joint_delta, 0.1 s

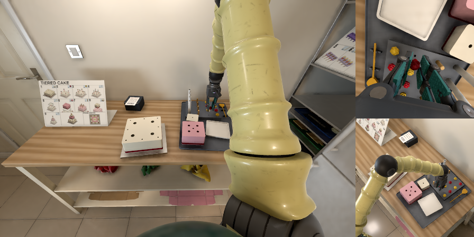R joints 143 21 -39 97 13 -43 -11, 603 -702 105, 0 0 -100, 66 75 0, 21. Torso joints 555. Base. Head -37 38. Camera 119 -53 616, 62 -48 -62, -61 -80 0

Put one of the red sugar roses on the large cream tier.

R511484500506501489508490 B500500500 E501500
